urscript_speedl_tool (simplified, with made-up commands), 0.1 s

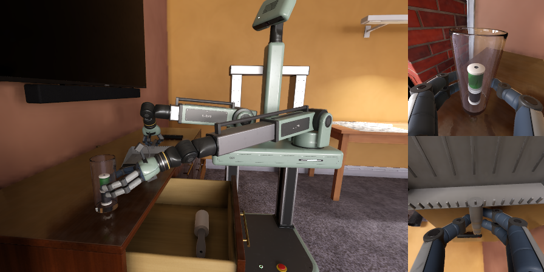R -267 281 1121, -4 79 61, -100 0 -8, 14, tips 0 -15 144, 12 16 146, -12 16 145. L -268 262 562, -87 30 -39, -41 0 91, 55, tips 0 36 145, 12 -37 146, -12 -36 146. Camera 336, 0 20 98, 100 -2 0

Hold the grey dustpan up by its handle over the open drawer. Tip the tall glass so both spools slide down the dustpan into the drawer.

right: speedl(in_tool([-0.089, 0.022, -0.129, 0.01, -0.38, -0.01]), a=5)
right: rq_move(255)
right: set_thumb([0.000, 0.000, 0.000])
right: set_index([0.000, 0.000, 0.000])
right: set_middle([0.000, 0.000, 0.000])
left: speedl(in_tool([0.073, -0.001, -0.023, 0.00, 0.00, 0.00]), a=5)
left: rq_move(175)
left: set_thumb([0.000, 0.000, 0.000])
left: set_index([0.000, 0.000, 0.000])
left: set_middle([0.000, 0.000, 0.000])
